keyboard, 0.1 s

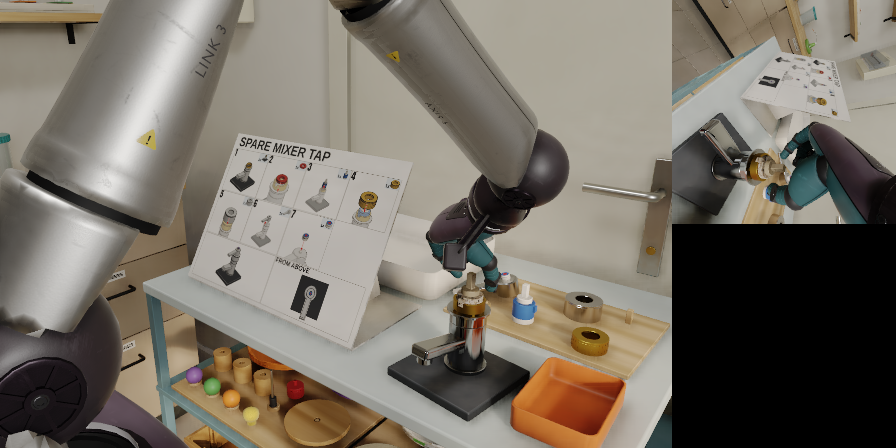R 173 311 693, 36 86 37, -67 -3 74, 25, tips 15 16 124, 15 69 125, 6 44 74, -10 40 66, -22 40 60. Base. Camera 462, 0 32 95, 100 1 0

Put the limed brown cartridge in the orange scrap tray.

> x6 thumb 0 1 0 index 0 -1 0
